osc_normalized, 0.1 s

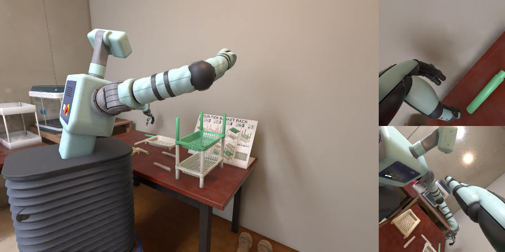R 455 -219 1098, -23 43 -87, -40 77 49, 25, tips 47 87 62, 22 120 82, 4 129 86. L 635 527 735, -10 24 -97, -92 -40 0, 55, tips 12 -5 105, 20 -73 105, 5 -73 105. Base. Camera -125 -913 1109, 63 74 -24, 76 -64 2

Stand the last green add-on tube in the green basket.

[-0.002, 0.006, 0.002, 0.000, 0.000, 0.000, 0.38, 0.000, 0.000, 0.000, 0.000, 0.000, 0.000, 0.000, 0.000, 0.000, -0.003, 0.006, -0.033, 0.000, 0.000, 0.000, -0.37, 0.000, 0.000, 0.000, 0.000, 0.000, 0.000, 0.000, 0.000, 0.000, 0.000, 0.000, 0.000]
